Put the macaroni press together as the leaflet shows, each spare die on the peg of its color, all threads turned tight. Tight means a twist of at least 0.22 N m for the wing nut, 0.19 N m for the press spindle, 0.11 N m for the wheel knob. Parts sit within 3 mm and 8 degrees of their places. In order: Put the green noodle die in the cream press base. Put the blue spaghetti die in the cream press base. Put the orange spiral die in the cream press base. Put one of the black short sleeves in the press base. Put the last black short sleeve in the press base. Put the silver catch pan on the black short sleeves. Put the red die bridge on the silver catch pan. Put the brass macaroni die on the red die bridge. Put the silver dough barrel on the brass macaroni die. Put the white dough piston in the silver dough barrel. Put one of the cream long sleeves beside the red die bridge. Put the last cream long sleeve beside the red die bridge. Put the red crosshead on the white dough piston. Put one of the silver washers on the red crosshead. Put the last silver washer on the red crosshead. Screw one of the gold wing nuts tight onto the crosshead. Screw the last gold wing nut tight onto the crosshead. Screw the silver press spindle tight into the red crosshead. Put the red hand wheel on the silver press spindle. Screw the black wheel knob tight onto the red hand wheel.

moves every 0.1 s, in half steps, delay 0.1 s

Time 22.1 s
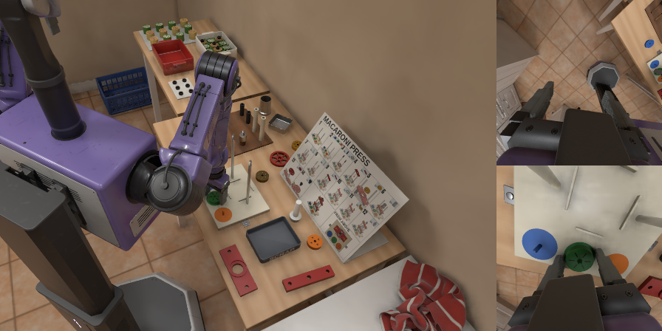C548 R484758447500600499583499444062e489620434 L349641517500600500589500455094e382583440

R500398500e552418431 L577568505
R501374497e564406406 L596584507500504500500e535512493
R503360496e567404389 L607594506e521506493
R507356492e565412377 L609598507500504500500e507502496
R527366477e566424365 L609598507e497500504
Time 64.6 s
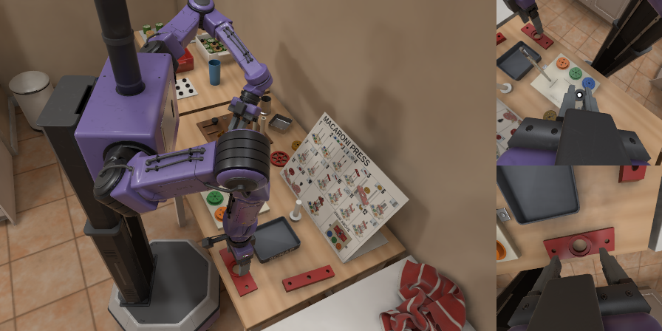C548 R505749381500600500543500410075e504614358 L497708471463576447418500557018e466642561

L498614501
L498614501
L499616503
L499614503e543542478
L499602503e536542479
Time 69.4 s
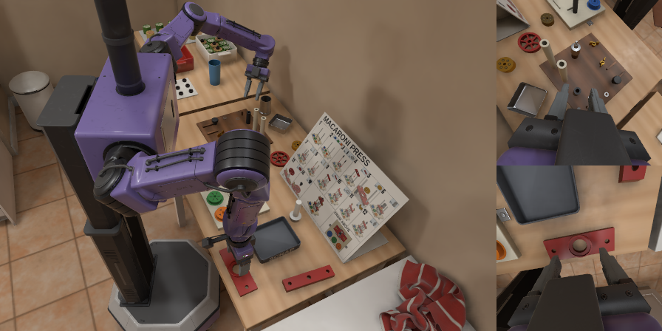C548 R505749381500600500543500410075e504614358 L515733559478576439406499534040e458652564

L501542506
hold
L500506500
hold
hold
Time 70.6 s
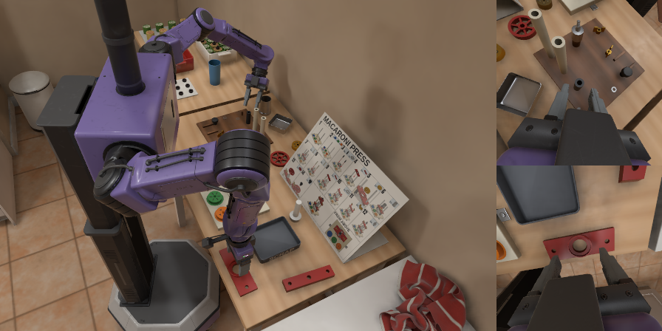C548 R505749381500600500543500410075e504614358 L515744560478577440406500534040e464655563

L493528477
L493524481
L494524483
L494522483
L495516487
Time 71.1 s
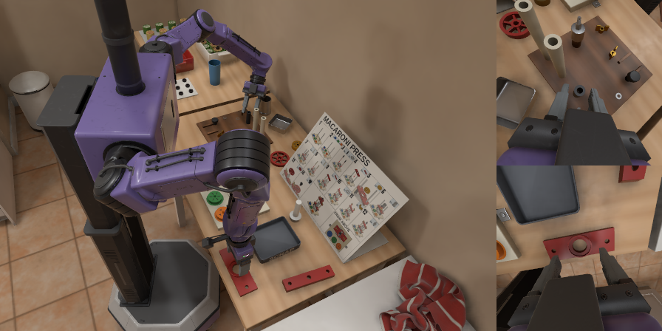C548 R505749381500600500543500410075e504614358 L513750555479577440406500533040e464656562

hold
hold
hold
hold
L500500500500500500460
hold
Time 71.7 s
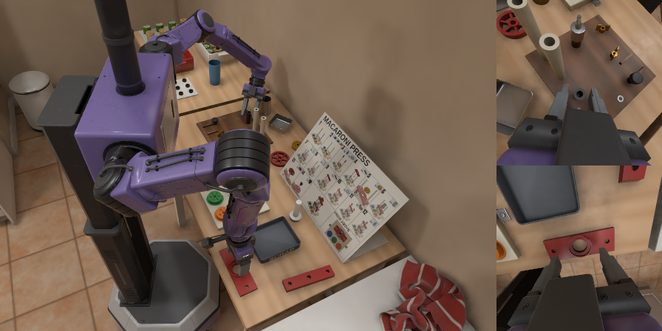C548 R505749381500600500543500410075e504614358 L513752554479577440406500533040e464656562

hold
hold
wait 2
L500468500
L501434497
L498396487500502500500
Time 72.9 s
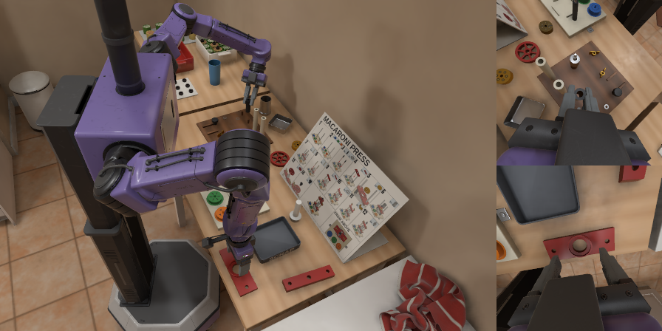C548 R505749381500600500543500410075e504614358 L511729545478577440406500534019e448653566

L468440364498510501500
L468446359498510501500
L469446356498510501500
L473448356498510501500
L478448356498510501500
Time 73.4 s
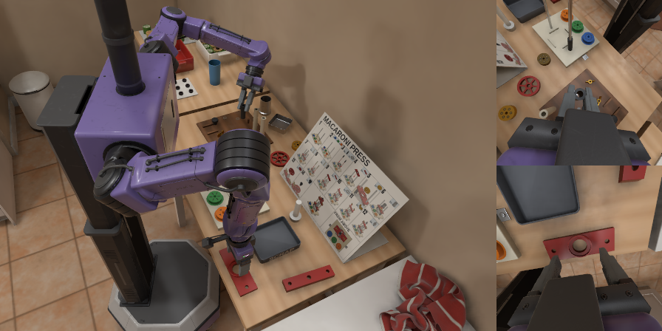C548 R505749381500600500543500410075e504614358 L505717520474577442408500540019e439656567

L484448355498510501500
L490448354500510500500
L497448353500510500500
L502450355498510501500
L509448356498510501500e609444476
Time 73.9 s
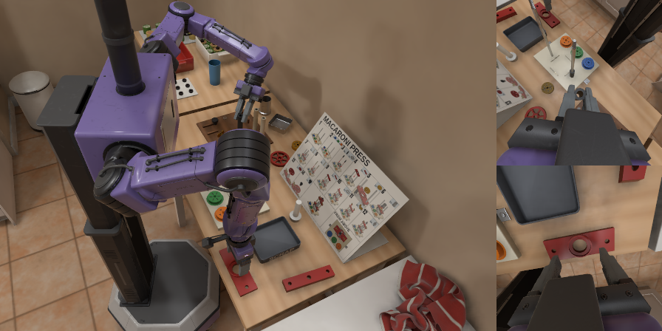C548 R505749381500600500543500410075e504614358 L503707492471578444411500546019e447651567

L515450355498508501500e619440461
L520450355498508501500e626438447
L524450355498508501500e626438435
L527448356498510501500e623440423
L528450357498510501500e617448413
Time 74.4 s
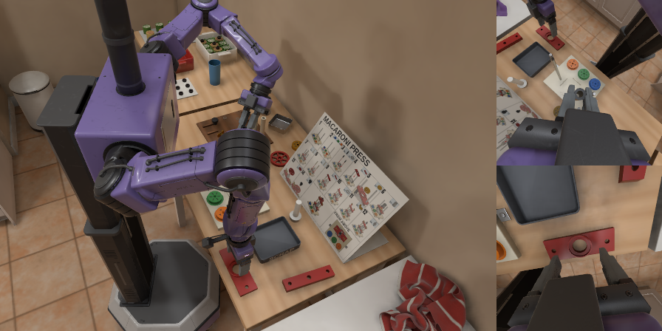C548 R505749381500600500543500410075e504614358 L507698466467578446415499552019e470639559

L525454361498508501500
L521472383498506501500
L516490413
L509504448
hold
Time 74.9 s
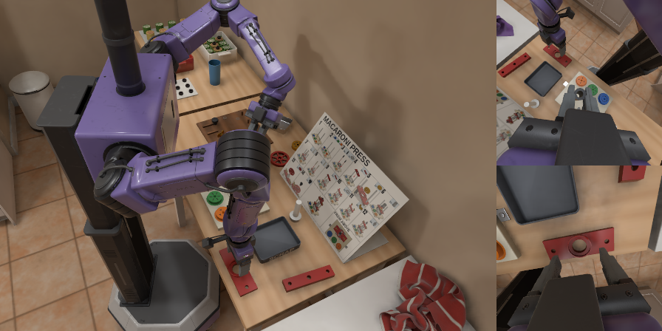C548 R505750381500600500543500410075e504614358 L511691443464577448417499556019e489630543

hold
hold
hold
L500500500500502500500
hold
L500500500
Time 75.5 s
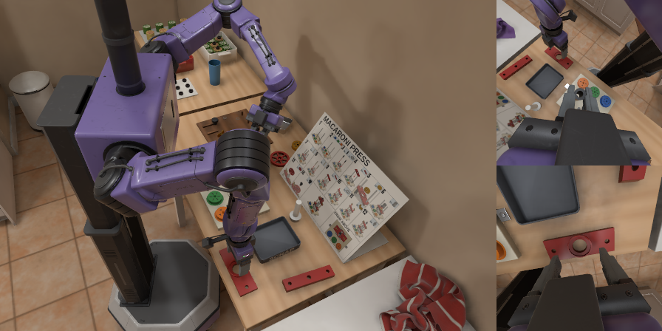C548 R505749381500600500543500410075e504614358 L512692441464577447417499556019e491630541

hold
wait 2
L498504501499498498500
L499508503
L499512503
L501514502
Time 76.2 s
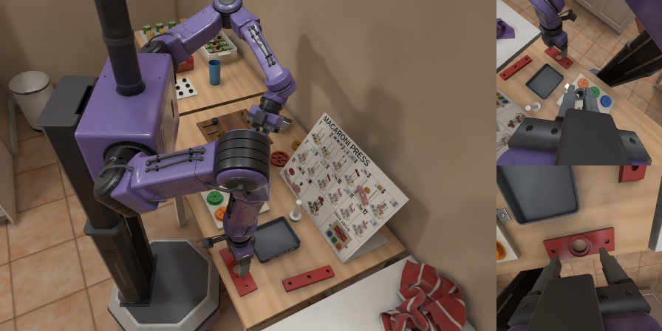C548 R505749381500600500543500410075e504614358 L512692441464577448417500556019e491631541

L500514500
L500514500
L500514500
L500514500
L500514500
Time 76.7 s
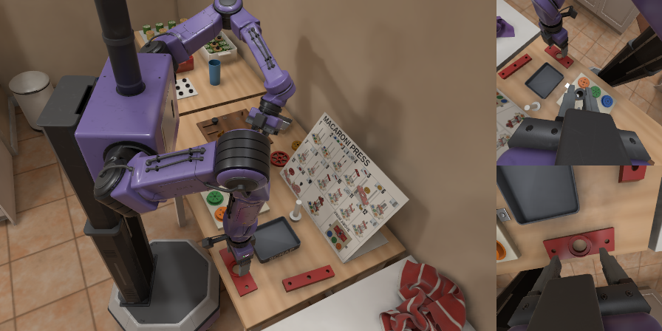C548 R505749381500600500543500410075e504614358 L512695441464577447417500556019e491632541

L500512500
L500512500
L500512500
L500514500
L500512500
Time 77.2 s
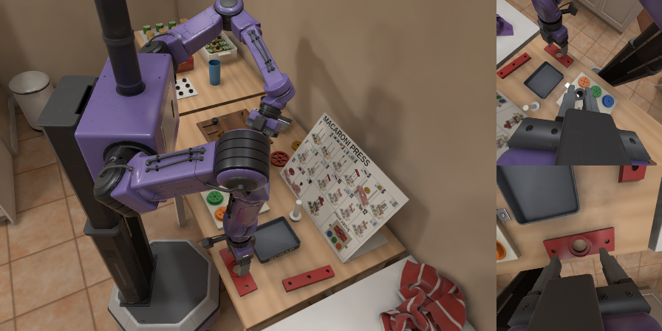C548 R505749381500600500543500410075e504614358 L512698441464577447417500556019e492633541

hold
hold
hold
hold
L498528501
L498558501
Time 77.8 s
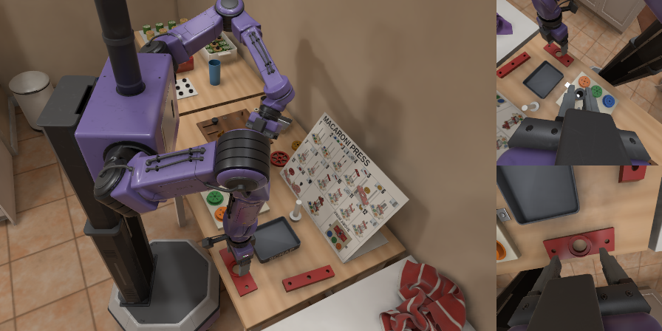C548 R505749381500600500543500410075e504614358 L512699441464577447417500556019e492633541

L498590501
L500604500e520552492
L500612500
L500614500500500500500
L498616501
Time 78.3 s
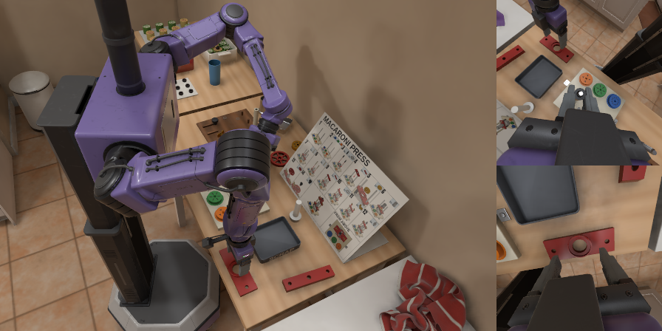C548 R505749381500600500543500410075e504614358 L512714441464577447417500556019e495640539

L498616501
L499616503
L501612502
L499602503
L498586501e509554482
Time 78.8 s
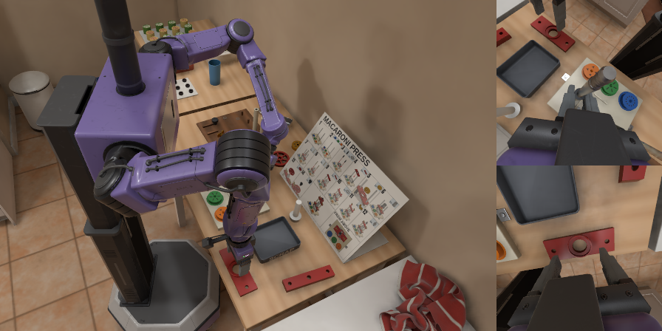C548 R505749381500600500543500410075e504614358 L512737442464577447417500556019e499651535

L500564500
L500544500
hold
hold
hold
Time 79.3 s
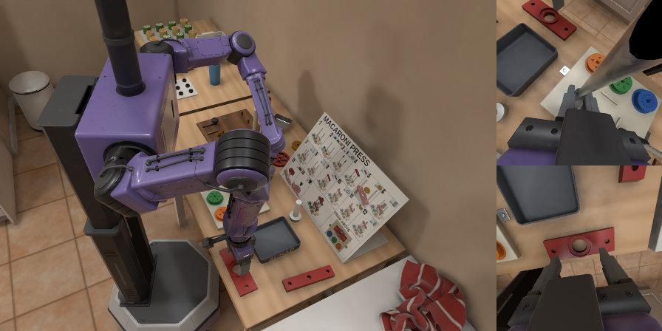C548 R505749381500600500543500410075e504614358 L512749442464577447417500556019e501659533

hold
L500502500500500500513
hold
hold
hold
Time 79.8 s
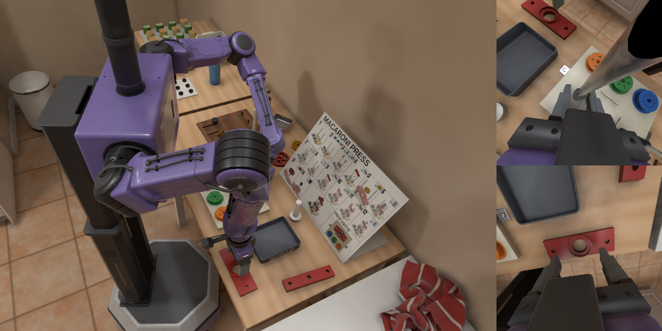C548 R505749381500600500543500410075e504614358 L512750442464577447417500556032e501660533

hold
hold
L512474519
L525448539
L536426574504500495500
L538420600510500493500
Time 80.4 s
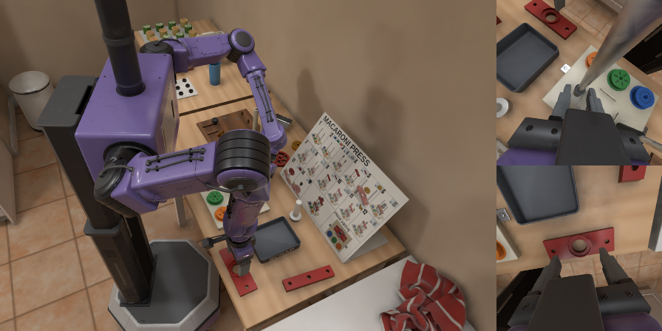C548 R505749381500600500543500410075e504614358 L513747444464577447417500556032e500658534

L535422621515498490500e442436570
L534428636519498488500e433444571
L531434644521498489500
L530436646523498488500
L531440648525498487500
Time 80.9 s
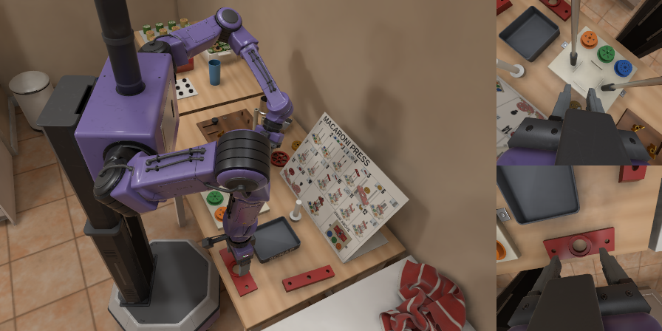C548 R505749381500600500543500410075e504614358 L521731468471584455416501555032e489646547

L530446651524498485500
L532458654524498485500
L531470657526498485494e425498543
L533484661527498486500
L534498662527498486500
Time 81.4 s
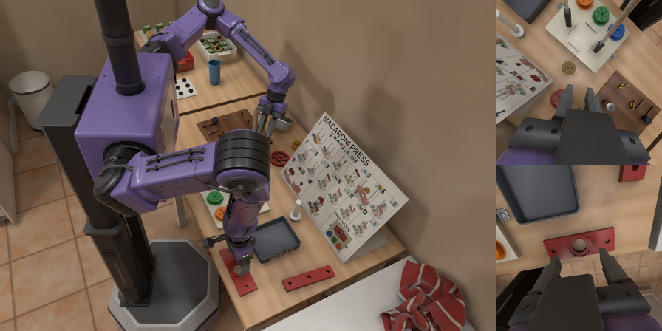C548 R505749381500600500543500410075e504614358 L527722497480593468416501554026e474641557

L535512664527498486500
L534526662527498486500
L533538661527496486500
L532546659527496486500
L531554657526496485500
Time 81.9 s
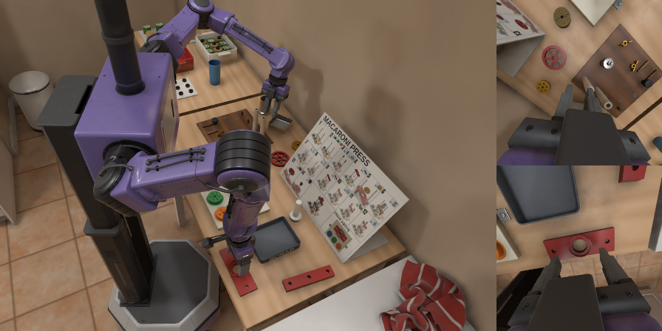C548 R505749381500600500543500410075e505614358 L533725528490598483415500552026e465643562

L531560653526498485500e491520505
L527578639524498485500e504522500
L523594619521498489500e520524494
L516602584e535526489
L510598551509500495500
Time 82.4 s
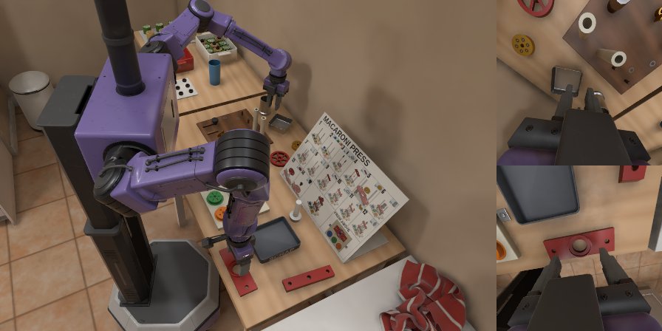C548 R505749381500600500543500410075e504614358 L539739554498600497413500550026e464647563

L506570524
hold
hold
L500504500502500499500
L500502500
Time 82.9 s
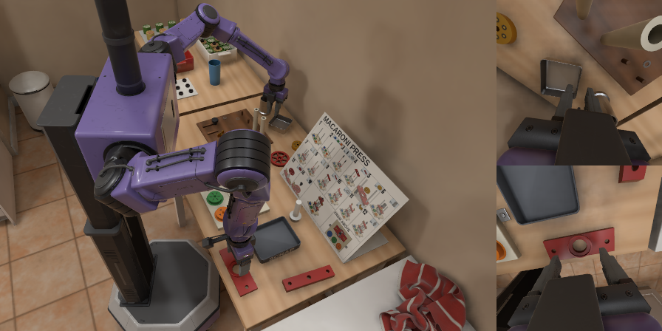C548 R505749381500600500543500410075e504614358 L540749559500600500413500550026e469650561

hold
hold
hold
hold
L502520499500502500500
L502538499499504498500
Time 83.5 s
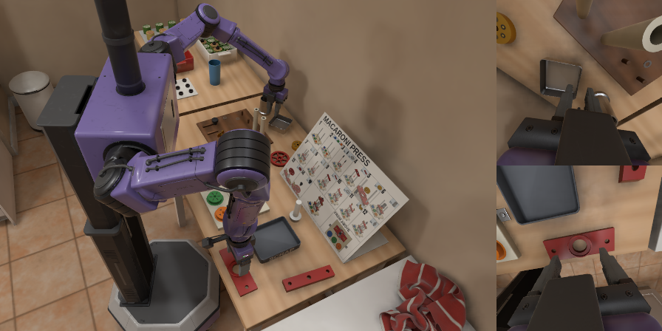C548 R505749381500600500543500410075e504614358 L540750559500600500413500550026e469650561

L502548499
L500544500
L502534499
L500530500
L499528498
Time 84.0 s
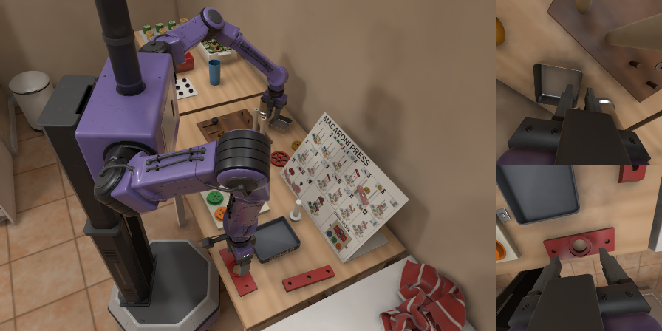C548 R505749381500600500543500410075e504614358 L540757559500600500414500552026e472652559

L500526500
hold
L500510500
hold
hold
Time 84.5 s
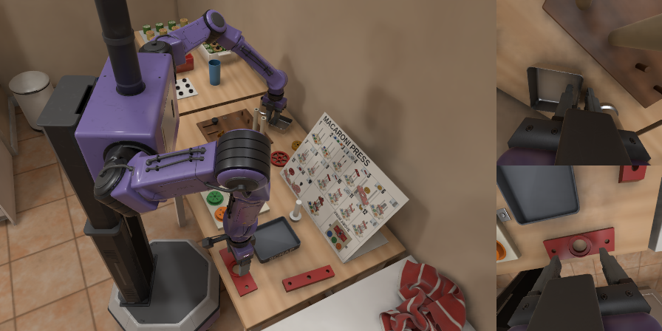C548 R505749381500600500543500410075e504614358 L540761559500600500414500552026e474654558

hold
L500500500500500500474
hold
hold
hold
hold
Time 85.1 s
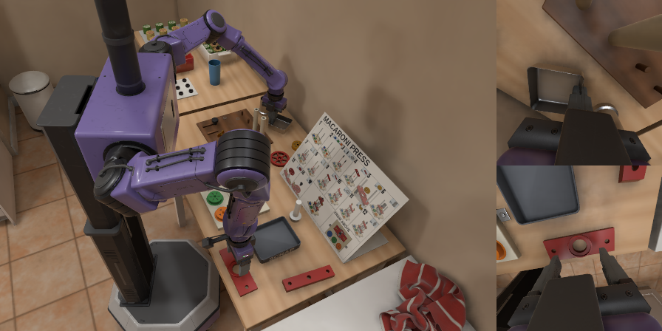C548 R505749381500600500543500410075e504614358 L540762559500600500414500552002e474654558

hold
L499466498
L499432498
L500390500
L499364498e439466527
L499350498
L500344496
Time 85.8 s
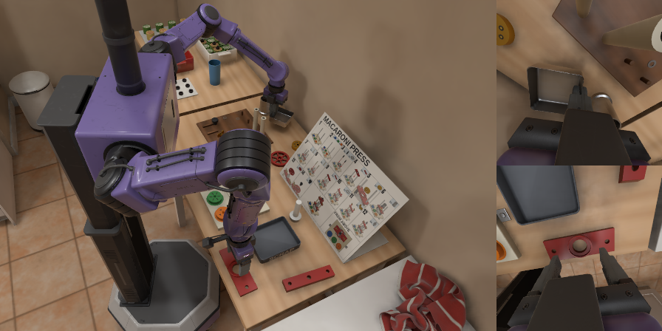C548 R505749381500600500543500410075e504614358 L540749559501600500414501552002e469649561

L496346484501496502500
L493350465499492503500
L489366434499484503500
L484384407500478500500
L478406383500472500500
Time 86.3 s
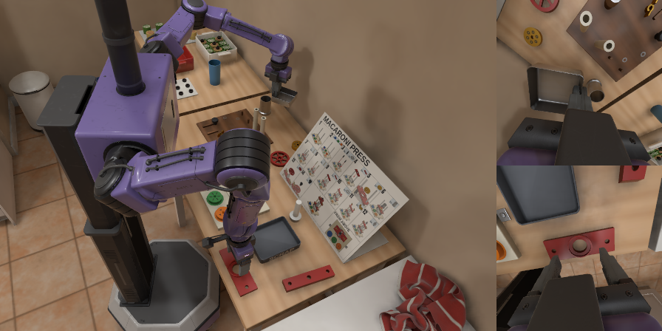C548 R505749381500600500543500410075e504614359 L539720554501600500413501549002e458644564

L475422369500468500500
L473432361499466503500e514472493
L472436357499464503500e525464487
L468440355499464503500e530460484
L463444355500464500500
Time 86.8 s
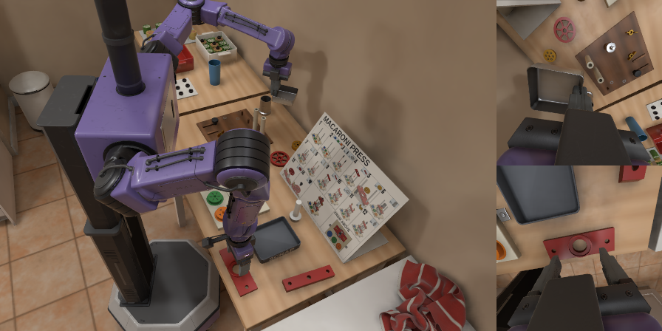C548 R505749381500600500543500410075e504614359 L535704531500600501405500530002e458640563

L456450354500464500500
L450456355500462500500
L444462356498462501500
L436468358498460501500e542436458
L430476360498460501500
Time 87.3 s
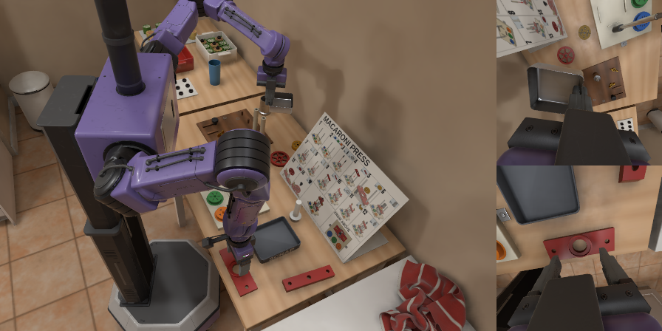C548 R505749381500600500543500410075e504614358 L527695503501600501400501506002e465629558

L422482362498460501500
L417488365498462501500
L411494366498462501500e544428428
L409500367498462501500e545428416
L409508371498462501500e546430406
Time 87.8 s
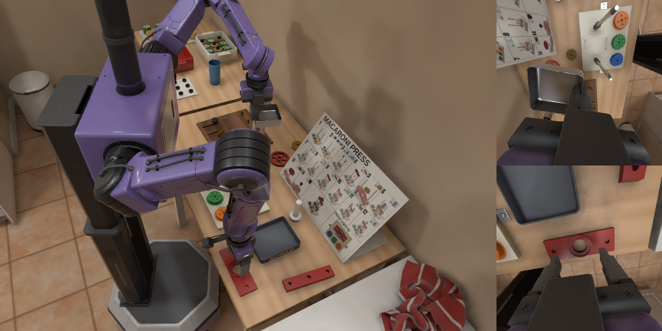C548 R505749381500600500543500410075e504614358 L513691477500600501402501480002e473616548

L414532380498464501500e554440396
L424562395498468501500e562458389
L443600424498476501500e571488398
L465628453e578516411
L482646478e580540423
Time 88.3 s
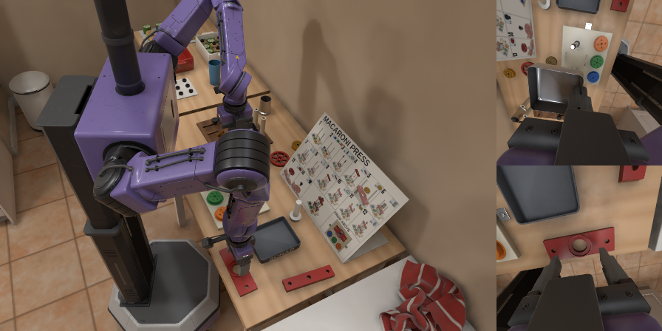C548 R505749381500600500543500410075e504614358 L498698456500600502409501459002e484605528

L491654491e581558429
L496656497e579570430
L496658500e575582432
L497656499e569592433
L496654500e562600437
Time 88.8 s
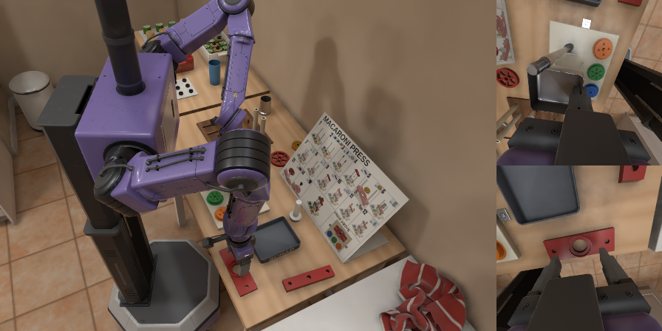C548 R505749381500600500543500410075e504614358 L496727453500600501410500456002e499615514

L497638499e550598449
L496616502
L496576502
hold
L497514499
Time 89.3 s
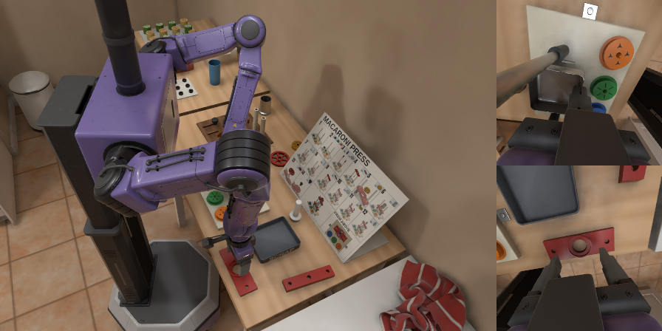C548 R505749381500600500543500410075e504614358 L496752453500600501410500456002e509632505

L499504498
hold
hold
hold
hold
hold
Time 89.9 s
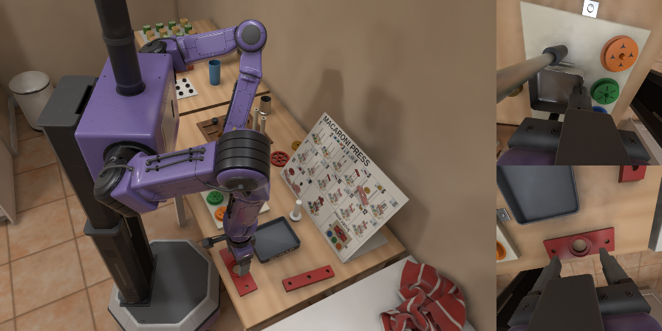C548 R505749381500600500543500410075e504614358 L496754453500600500410500456002e509634504

L500500500
L501504502500498500500
L501508502
L501512502
L500512500
L500512500
L500510500
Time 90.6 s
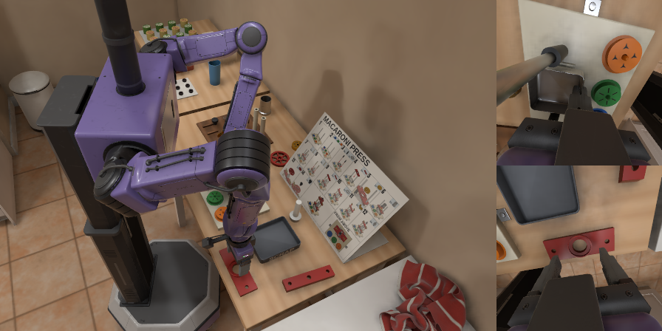C548 R505749381500600500543500410075e504614358 L496756453500600500410500456002e510635504

hold
hold
hold
L500500500500500500514
hold
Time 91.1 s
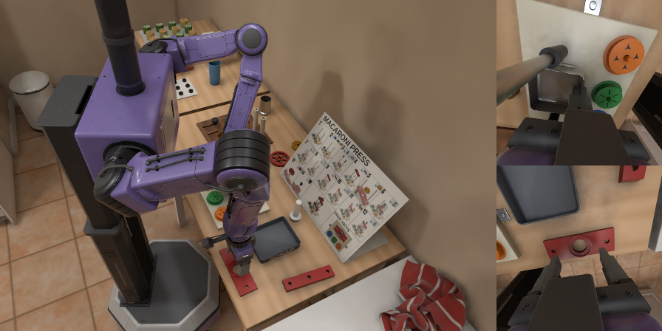C548 R505749381500600500543500410075e504614358 L496757453500600500410500456003e510636503

hold
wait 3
R500520500500498500500 L500468500
R502540499 L504434503500498500500e482446523
R502554499 L516396514500492500500e466416547
R504556498 L531376529500486500500e450404573
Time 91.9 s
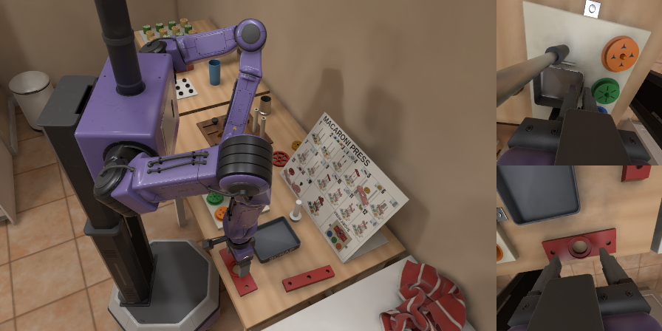C548 R505753381500600500544500410075e506616358 L496752453500600500411500455016e509633504

R502546499 L546370546501478502500e435404592
R501536502 L558370560501472502500e422414603
R501522502 L566374567501468502500e417430606
R498512501499498498460 L570376570500466500500e413442601
R500504500500500500460 L572380571500464500500e412456592
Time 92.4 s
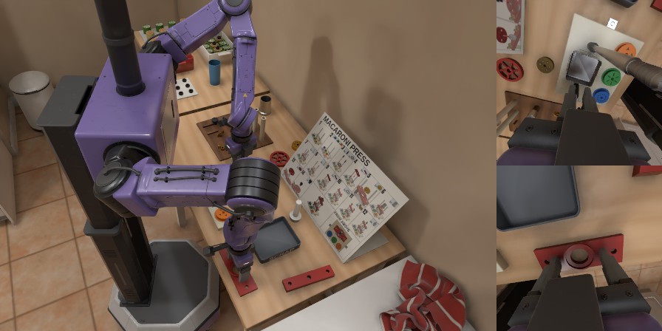C548 R505760381500600500544500410075e509626354 L505730461500600501417500444016e497616520

R500500500500500500460 L574382574500462500500e413466581
R500500500500500500490 L579386579500462500500e418474569
R500500500500500500490 L581390582501460502540e427480555
R500500500500500500490 L586396584500458500540e439484543
L588400588501458502539e451488532
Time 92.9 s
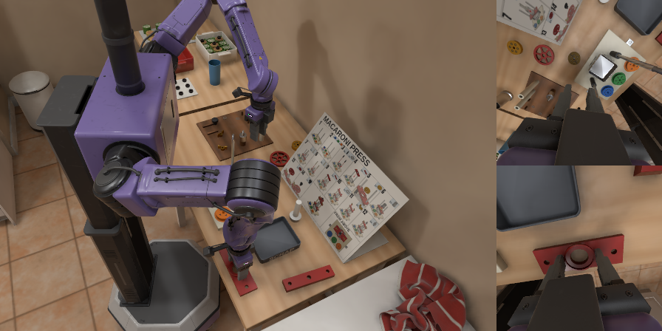C548 R505761381500600500544500410058e510627354 L519708475500600500433500425031e481609536

L591406590502456499500e464490521
L592410592502456499500
L583424583502460499500
L570436570500466500500
L546460546
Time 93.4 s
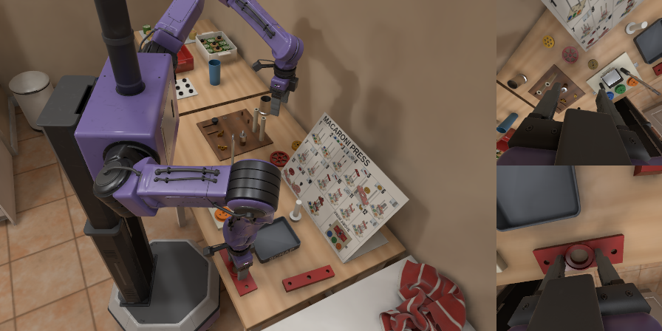C548 R505761381500600500544500410058e510627354 L537688494500600500459500409070e474607541

L524478526500488500500
hold
hold
hold
hold
R501470506
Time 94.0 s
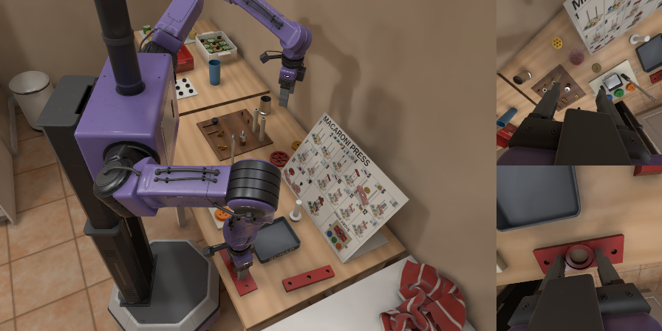C548 R505761381500600500544500410058e510627354 L542684498500600500466500406070e473607541

R501438515
R501404538
R499382559
R498374575e432384560
R497370582e429404510
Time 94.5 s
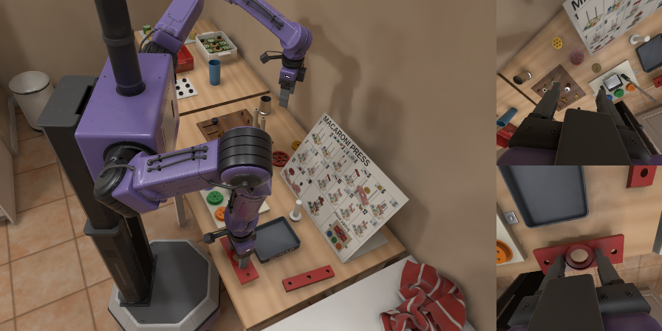C548 R506750385500600500544500410058e505614361 L542685498500600500466500406070e473606541

R496372583e432428463
R497372582e437444447
R497372582e443456451
R499370586
R498372593
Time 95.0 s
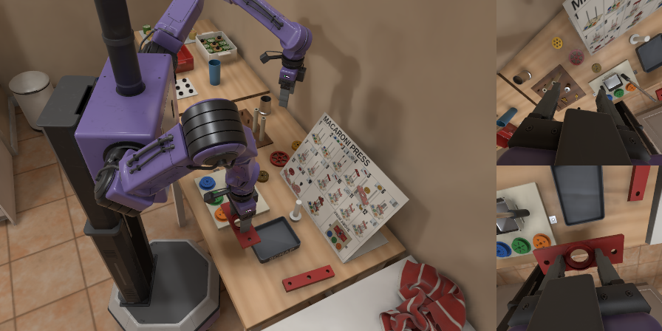C548 R505723402500600499544499410058e492598360 L542685498500600500466500406070e473607541

R500376597
R500384606e473478514
R499394613e485484532
R500406622
R500418631
